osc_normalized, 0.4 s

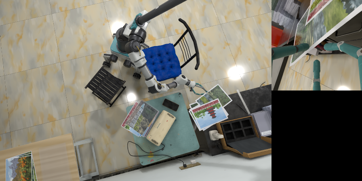R 951 -188 -4, 94 -1 -34, -34 0 -94, 36, tips 0 -25 200, 21 12 200, -21 12 200. Base. Camera 467 -800 1866, -9 19 -98, 93 37 -1

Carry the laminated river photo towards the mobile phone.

[0.172, -0.077, 0.008, -0.003, -0.033, -0.014, 0.59, 0.000, 0.000, 0.000, 0.000, 0.000, 0.000, 0.000, 0.000, 0.000, 0.000, 0.000, 0.000]
